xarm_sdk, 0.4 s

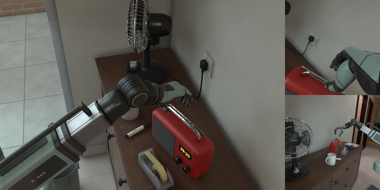R 556 329 246, 25 23 -94, 74 58 34, 41, tips 15 19 125, 21 75 125, 4 75 126, -12 75 122. Camera 509 -501 977, -6 77 -64, 100 7 -1
arm.set_servo_cartesian([555.7, 329.3, 245.6, 160.4, -1.4, 128.3])
arm.set_gripper_position(367)
arm.move_thumb(14.8, 18.6, 124.6)
arm.move_index(20.9, 74.6, 125.3)
arm.move_middle(4.1, 75.4, 125.5)
arm.move_ring(-12.4, 75.4, 121.7)

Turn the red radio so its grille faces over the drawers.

arm.set_servo_cartesian([568.6, 322.6, 235.7, 160.5, 0.2, 129.3])
arm.set_gripper_position(370)
arm.move_thumb(15.4, 17.8, 124.2)
arm.move_index(20.9, 74.8, 125.4)
arm.move_middle(4.1, 74.7, 125.1)
arm.move_ring(-12.4, 75.3, 121.7)
